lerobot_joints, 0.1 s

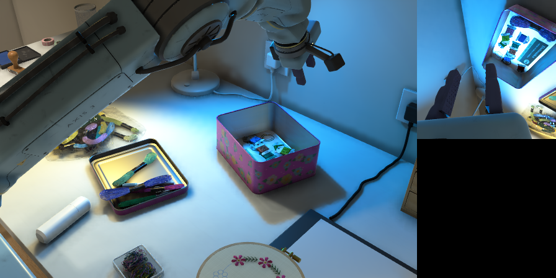R joints 25 56 44 70 -64 52 -89, 777 -44 247, 44 -1 -90, -88 -21 -43, 38. Torso joints 532. Camera 68 -511 684, 56 59 -58, 72 -70 -2
{"j1.pos": 24.9, "j2.pos": 55.6, "j3.pos": 43.6, "j4.pos": 70.0, "j5.pos": -64.3, "j6.pos": 51.7, "j7.pos": -89.0, "grip.pos": 53, "t1.pos": 532.4}

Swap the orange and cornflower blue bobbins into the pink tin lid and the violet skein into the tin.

{"j1.pos": 21.2, "j2.pos": 60.6, "j3.pos": 44.2, "j4.pos": 61.7, "j5.pos": -67.0, "j6.pos": 53.3, "j7.pos": -106.2, "grip.pos": 53, "t1.pos": 532.4}
